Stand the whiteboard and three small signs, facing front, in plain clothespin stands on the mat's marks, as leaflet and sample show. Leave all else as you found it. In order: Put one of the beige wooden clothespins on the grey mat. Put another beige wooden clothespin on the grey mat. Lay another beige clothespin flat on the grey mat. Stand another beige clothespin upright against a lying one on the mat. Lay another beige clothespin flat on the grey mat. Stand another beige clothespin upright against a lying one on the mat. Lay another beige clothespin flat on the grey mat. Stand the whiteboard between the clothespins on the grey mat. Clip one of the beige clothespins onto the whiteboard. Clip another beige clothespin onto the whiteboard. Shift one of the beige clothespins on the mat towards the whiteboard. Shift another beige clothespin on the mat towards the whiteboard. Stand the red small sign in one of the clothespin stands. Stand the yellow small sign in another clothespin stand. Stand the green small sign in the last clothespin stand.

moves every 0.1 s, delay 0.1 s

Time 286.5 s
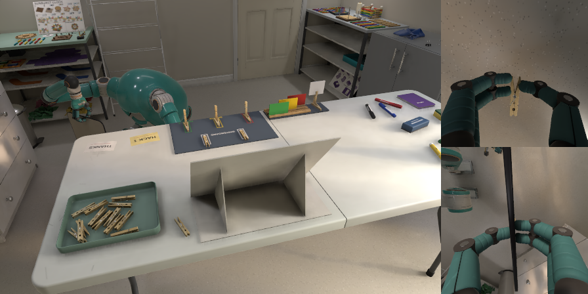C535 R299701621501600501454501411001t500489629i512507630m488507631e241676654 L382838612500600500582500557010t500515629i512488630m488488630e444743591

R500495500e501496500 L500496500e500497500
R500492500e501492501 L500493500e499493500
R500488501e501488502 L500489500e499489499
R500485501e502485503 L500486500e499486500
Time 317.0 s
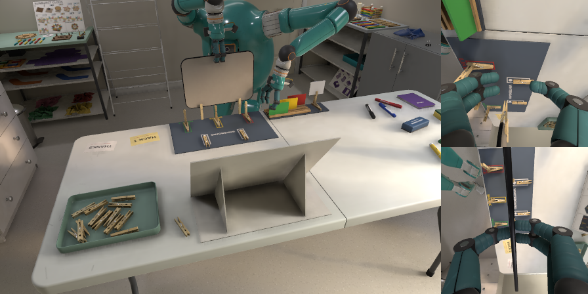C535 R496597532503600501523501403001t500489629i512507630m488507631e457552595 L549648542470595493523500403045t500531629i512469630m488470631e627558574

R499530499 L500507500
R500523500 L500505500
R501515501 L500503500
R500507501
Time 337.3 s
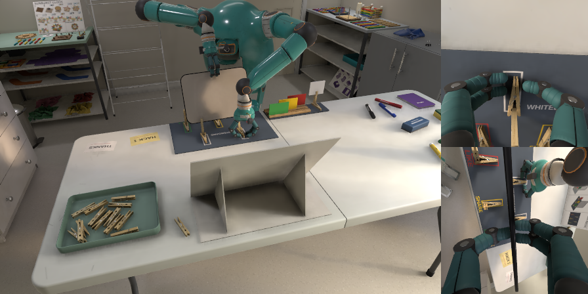C535 R491617554512593464521463410001t500489629i512507630m488507631e416555607 L522675525500600500402500478023t500521629i512481630m488481630e580572541

hold
hold
hold
L502491498t500507500i500492500m500492500
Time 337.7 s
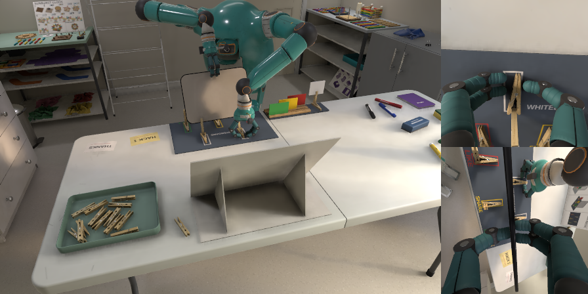C535 R491617554512593464521463410001t500489629i512507630m488507631e416555607 L522675525500600500402500478024t500522629i512480630m488480630e580572541

L505482497500497500500t500510500i500489500m500489500
L511475498500484503500
L518473501500469506500
L524474505501461508500e541481517
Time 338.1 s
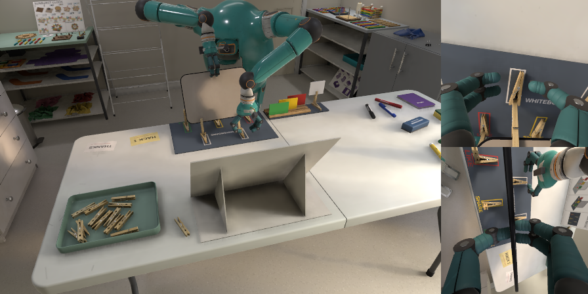C535 R491617554512593464521463410001t500489629i512507630m488507631e416555607 L527666524496600499411495455044t500531629i512470631m488470630e589566544

L528478508502459509500e543483521
L530482512504458510500
L530485515505458510500
L528486519506459509500
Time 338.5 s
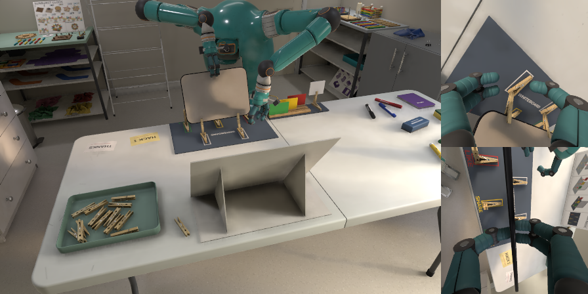C535 R491617554512593464521463410001t500489629i512507630m488507631e416555607 L537658528484599497448489415045t500532629i512470631m488470630e603562551

L525486522507460509500
L520489523507464509500
L515492522507469508500
L509494518506477506500
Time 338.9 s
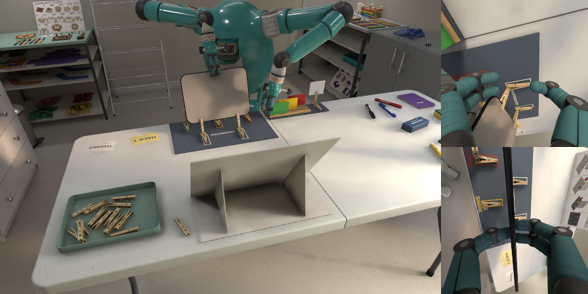C535 R491617554512593465521463410001t500489629i512507630m488507631e416555607 L547652539473596493509496400045t500532629i512470631m488470630e623559568

L506496512504485504500
L503498505502493502500
L501500501501498501500
hold
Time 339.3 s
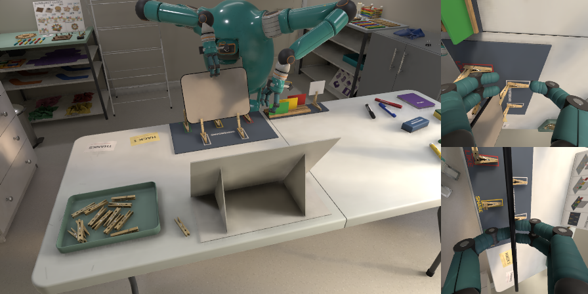C535 R491617554512593464521463410001t500489629i512507630m488507631e416555607 L549651542470595493523500403045t500532629i512470631m488470630e626559572

hold
hold
L497502494499504499500t500493500i500508500m500508500
L493504486497511497500i500510500m500510500
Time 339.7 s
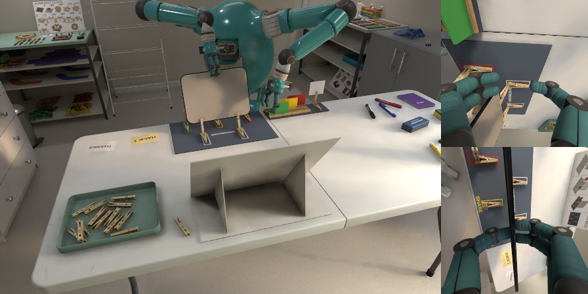C535 R491617554512593464521463410001t500489629i512507630m488507631e416555607 L548651541470595493521499402042t500530629i512471631m488471630e625559571

L490506480495523494500i500505500m500505500
L488508477493534491500t500497500i500505500m500505500e473502472
L484509477492540490500e468500470
L481509478492541490500t500498500
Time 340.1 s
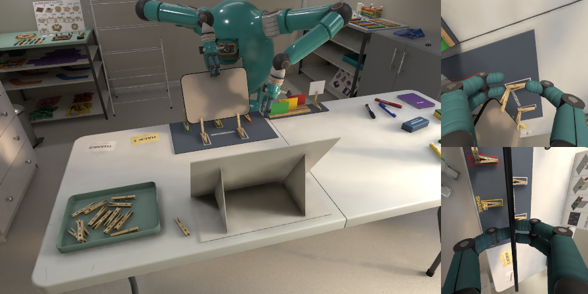C535 R491617554512593464521463410001t500489629i512507630m488507631e416555607 L544654533478597496482492402029t500525630i512478631m488478630e618560563

L479510482494541490500t500497500
L476511487495541490500t500498499i500503499m500503499
L474511491496542491500t500498500i500500501m500500501
L473512494497542491500i500499500m500499500
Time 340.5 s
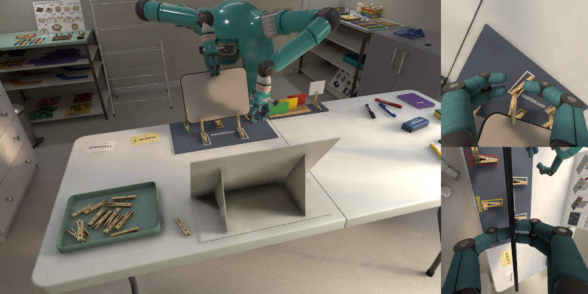C535 R491617554512593465521463410001t500489629i512507630m488507631e416555607 L535659526490599498427491432024t500522629i512481630m488481630e603562551

L474513496499537492500i500499500m500499500e459507482
L475515497500530494500
L480516498500518497500
L487518499
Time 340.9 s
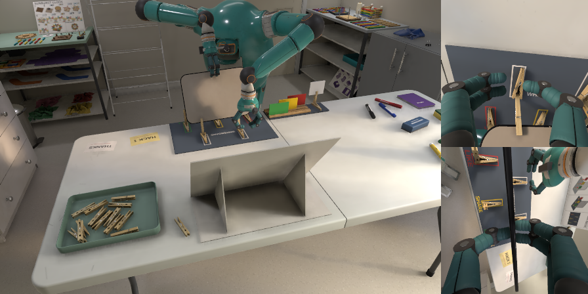C535 R491617554512593465521463410001t500489629i512507630m488507631e416555607 L523666524500600500403500478024t500521630i512480630m488480630e584567542

L493514499
L498510500
L500505500
hold
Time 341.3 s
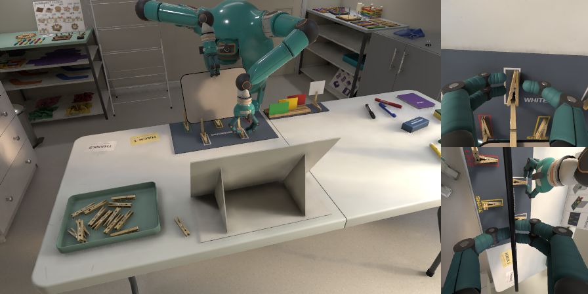C535 R491617554512593465521463410001t500489629i512507630m488507631e416555607 L522670524500600500402500478024t500521630i512480630m488480630e581570541

hold
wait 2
L500505500
L500510500500501500500
L500511500
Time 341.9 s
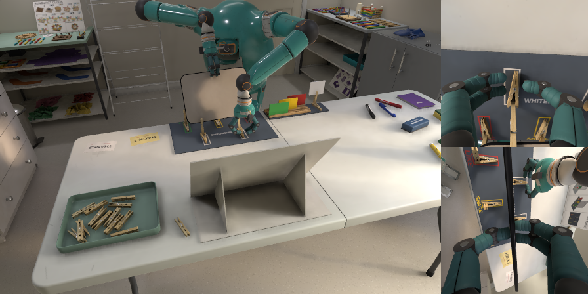C535 R491617554512593464521463410001t500489629i512507630m488507631e416555607 L522671524500600500403500478024t500521630i512480630m488480630e581570541

L500509499
L500506499
L500503500
hold
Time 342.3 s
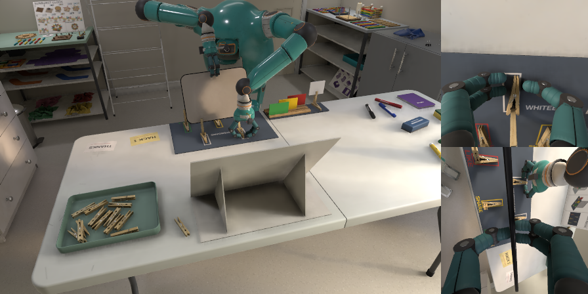C535 R491617554512593465521463410001t500489629i512507630m488507631e416555607 L522675524500600500402500479024t500521630i512480630m488480630e580573541

hold
Lt500496500i500504500m500504500
Lt500495500i500505500m500505500
Lt500495500i500505500
Li500505500m500505500
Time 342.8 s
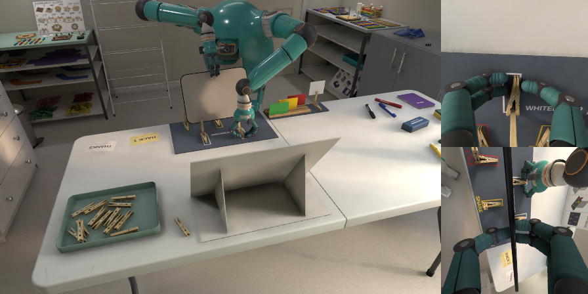C535 R491617554512593464521463410001t500489629i512507630m488507631e416555607 L522675524500600500402500479017t500517630i512484630m488484630e580573541

Lt500497500i500505500m500505500
Lt500497500i500505500m500505500
Lt500496500i500505500m500505500
Lt500501500i500505500m500499500
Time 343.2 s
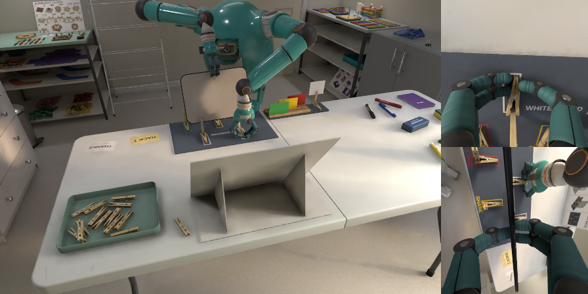C535 R491617554512593464521463410001t500489629i512507630m488507631e416555607 L522675524500600500402500479008t500514630i512489631m488488631e580573541

Li500505500
Lt500499499i500500499m500501499
Lt500491495i500504497m500508497
Lt500484490i500509493m500513493
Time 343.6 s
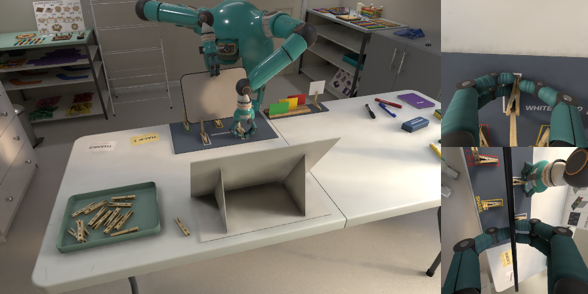C535 R491617554512593465521463410001t500489629i512507630m488507631e416555607 L522675524500600500402500479008t500515630i512493631m488488631e580572541

Lt500481487i500514491m500516491
Ri500485489
Li500514491m500516490
Lm500517490
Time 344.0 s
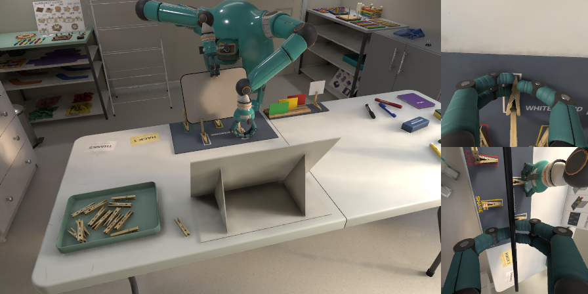C535 R491617554512593464521463410001t500489629i512507630m488507631e416555607 L522675524500600500402500479004t500512629i512493630m488489631e580573541

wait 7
L500500502
L500500504
L499500504
L499500503
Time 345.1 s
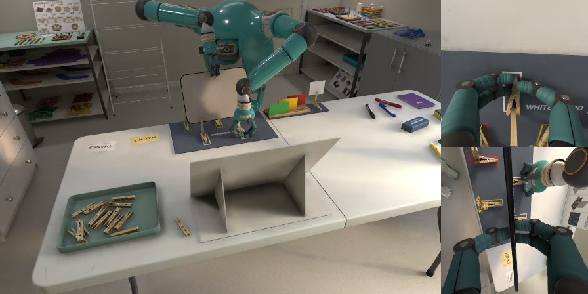C535 R491617554512593465521463410001t500489629i512507630m488507631e416555607 L522675525500600500402500479004t500512629i512493630m488489631e580572541

hold
hold
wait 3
Lt500491495i500508496m500509495
Lt500500499i500501500m500501500
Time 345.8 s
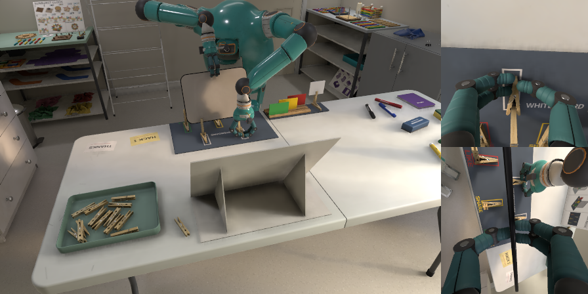C535 R491617554512593465521463410001t500489629i512507630m488507631e416555607 L521675526500600500402500479004t500512629i512493630m488490631e580572541

Lt500502500i500498500m500499500
Lt500503500i500497500m500497500
Lt500503500i500496500m500496500
Lt500507501i500491500m500492500
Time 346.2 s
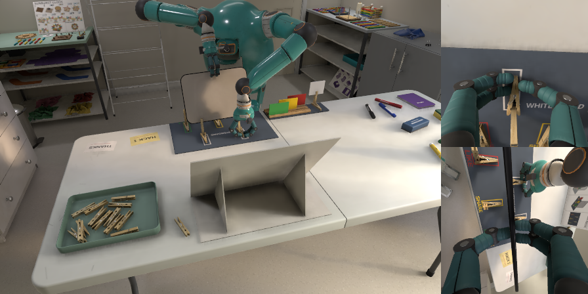C535 R491617554512593465521463410001t500489629i512507630m488507631e416555607 L521675526500600500402500479010t500515630i512490630m488487631e580572541

Lt500506500i500490500m500493500
hold
hold
hold
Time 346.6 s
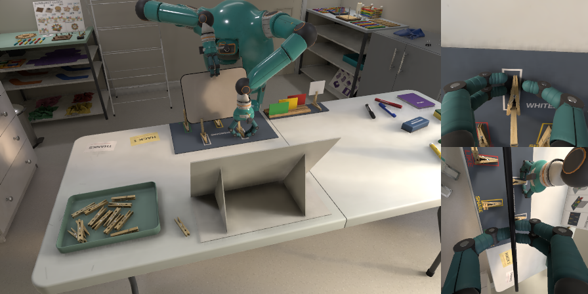C535 R491617554512593464521463410001t500489629i512507630m488507631e416555607 L521675526500600500402500479023t500521630i512481631m488481631e580572541

hold
hold
hold
hold
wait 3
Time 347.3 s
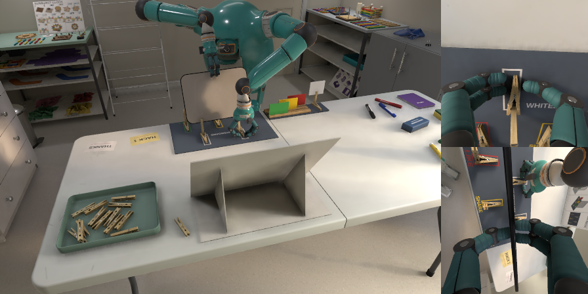C535 R491617554512593464521463410001t500489629i512507630m488507631e416555607 L521675526500600500402500479024t500521630i512480631m488480631e580572541

hold
L501492499t500501500i500499500m500499500
L504482497499497500500t500509500i500491500m500491500
L511475498499484503500t500510501i500490500m500490500e520482507
L518472501500469507500t500508501e533480512
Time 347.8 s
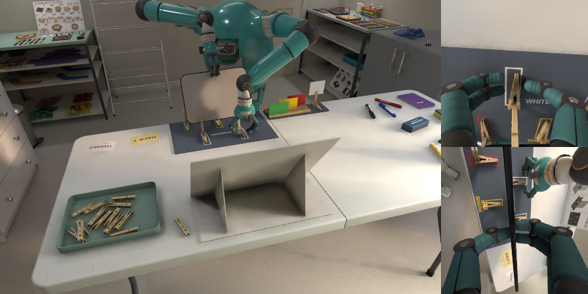C535 R491617554512593465521463410001t500489629i512507630m488507631e416555607 L523669525498600499405498468037t500528630i512474631m488474631e584568542

L525475505501461508500e542482517
L529479508502458509500t500501500
L530482511503458510500t500500499
L530485515505459510500t500500499
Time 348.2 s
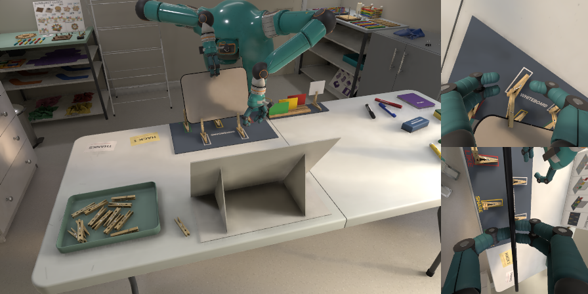C535 R491617554512593464521463410001t500489629i512507630m488507631e416555607 L535659528486599496442488420045t500531630i512470631m488470631e604562551

L528486518506459510500
L525487521507459510500
L521489523508463509500
L516491522508469508500
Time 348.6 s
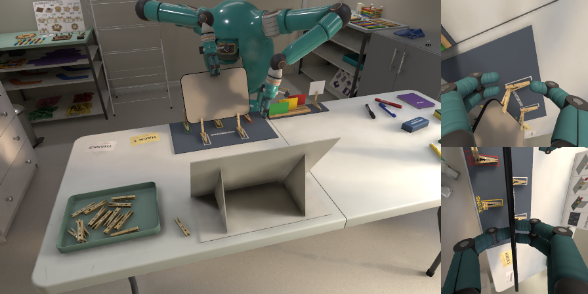C535 R491617554512593465521463410001t500489629i512507630m488507631e416555607 L546653537475597493498493400045t500532629i512470631m488470631e621560566

L510494516506478506500
L506497511504485504500
L502499505502492502500
L501500501
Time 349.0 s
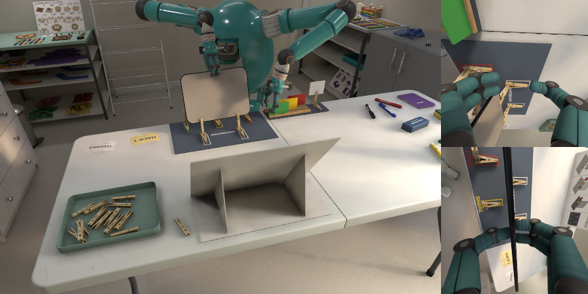C535 R491617554512593465521463410001t500489629i512507630m488507631e416555607 L548651542470595492524499403045t500532629i512470631m488470631e626559572

hold
hold
L500500500
R501500496502500500500
R502499492504500501500
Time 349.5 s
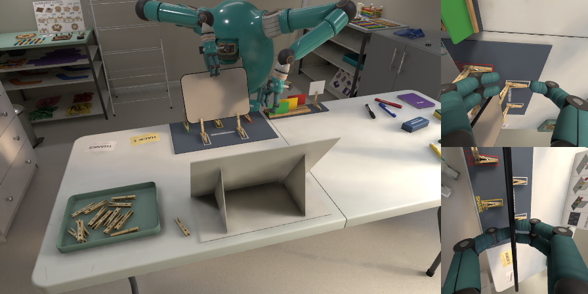C535 R491617554512593465521464409001t500489629i512507630m488507631e417555606 L548651542470595492523499403045t500532629i512470631m488470631e626559572

R503499488505500501500
R503498486506500501500
R503498485507500502500
R504498484507500502500
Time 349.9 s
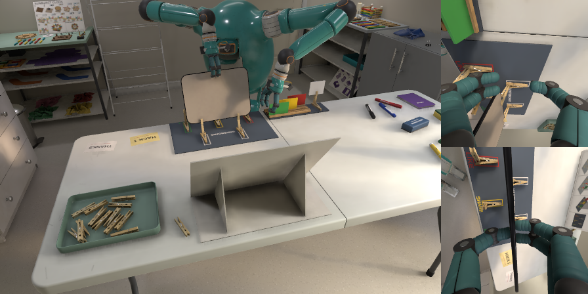C535 R492615549510596474522472406001t500489629i512507630m488507631e423555603 L548651542471595492523499403045t500532629i512470631m488470631e626559572

R504499485506500502500
R503499485506500501500
R503500485507500501500
R504500484507500502500
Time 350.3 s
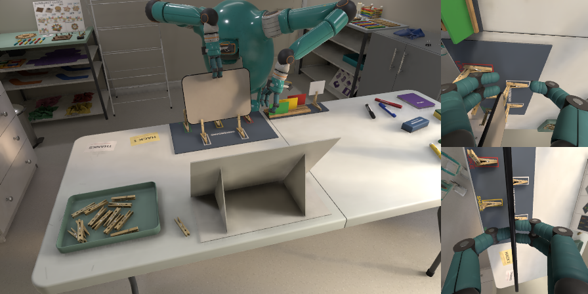C535 R494614542508598484522482404001t500489629i512507630m488507631e431556599 L548651542471595492523499403045t500532629i512470631m488470631e626559572

R504501484506500502500
R504501485506500502500
R503501485507500502500
R503502485507500501500
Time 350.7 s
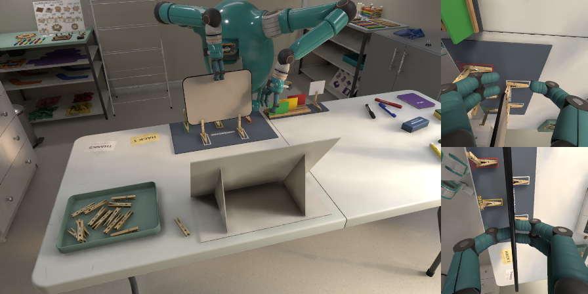C535 R495613536505600493523492403001t500489629i512507630m488507631e442558595 L548651542471595492523499403045t500532629i512470631m488470631e626559572

R504502486506500501500
R503503488505500501500
R502503491503500501500
R501503494502500501500
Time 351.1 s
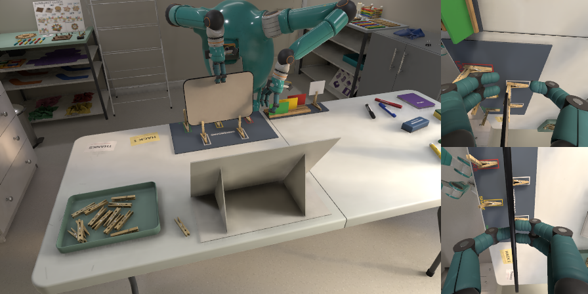C535 R496614531504600501523500403001t500489629i512507630m488507631e453560593 L549651542470595492523499403045t500532629i512470631m488470631e626559572

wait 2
R500502500
hold
R500500500
hold
R500501500t500513491i500488492m500488493
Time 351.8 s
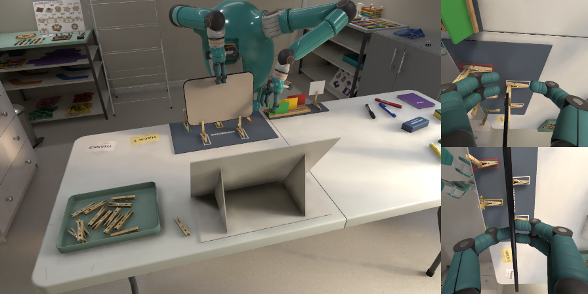C535 R497614531503600502523501403001t500489629i512507630m488507631e455560593 L548651542470595492523499403045t500532629i512470631m488470631e626559572

Rt500505498i500496498m500496498
Rt500499500i500501500m500501500
Rt500498500i500502500m500502500
Rt500497500i500503500m500503500
Rt500496500i500504500m500504500
Rt500489501i500512500m500512500
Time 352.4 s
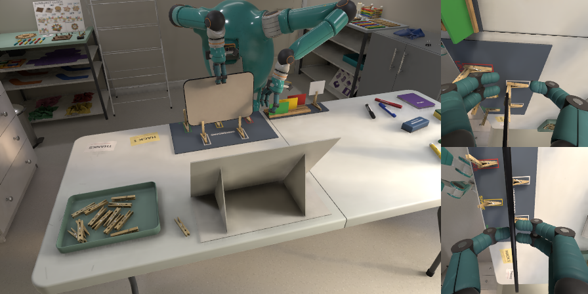C535 R497614531503600502523501403006t500486629i512509631m488509631e455560593 L548651542470595492523499403045t500532629i512470631m488470631e626559572

Rt500493500i500510500m500510500
hold
hold
hold
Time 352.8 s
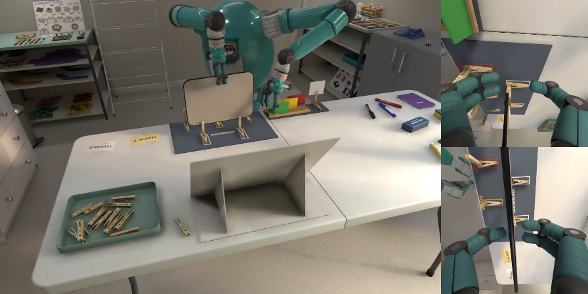C535 R497614531503600502523501403024t500478629i512520631m488520631e455560593 L548651542470595492523499403045t500532629i512470631m488470631e626559572

hold
Rt500501500
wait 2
Lt500502502i500498502m500498501
Lt500510510i500489510m500489509
Lt500525516i500473515m500473515
Lt500532514i500468513m500467514
Lt500531506i500474507m500473507
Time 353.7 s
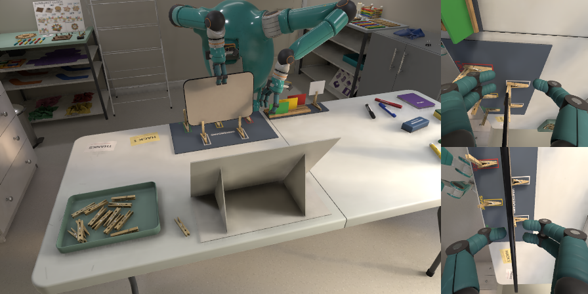C535 R497614531503600502523501403024t500479629i512520631m488520631e455560593 L548651542470595492523499403082t500549643i512450644m488450644e626559572

Lt500519500i500486502
Lt500509498i500491499m500491499
Lt500503499m500495499
hold
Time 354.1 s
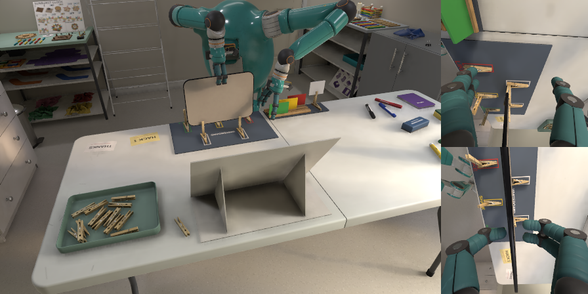C535 R497614531503600502523501403024t500479629i512520631m488520631e455560593 L548651542470595492523499403126t500574646i512429647m488429647e626559572

R499492501 L500495500500501500500t500491500i500508500m500508500
R498477502 L500485500500502499500t500488500i500512500m500512500
R489467510500501500500 L500475500500502498500t500489500i500511500m500511500
R475468523500503500500 L500467501500503496500t500492499i500510499m500510499
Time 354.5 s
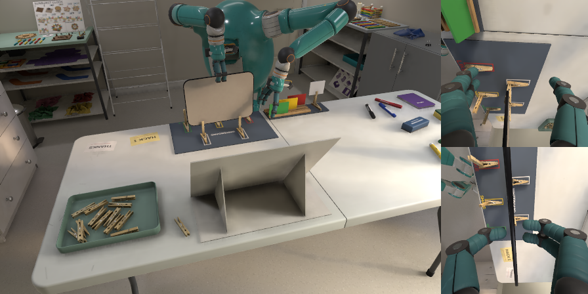C535 R496607532503600502523501403024t500479629i512520631m488520631e452556594 L549647542471595493521499402111t500565646i512437647m488436647e627558574

R463477534500506501500 L499463500500504496500t500494500i500511500m500510500
R457488539501508500500 L498462500500504496500t500494500i500511500m500510500
R455495542501510500500 L499462500500504496500t500494500i500512500m500511500
R454497543501510501500 L500462500500504496500t500493500i500511500m500511500
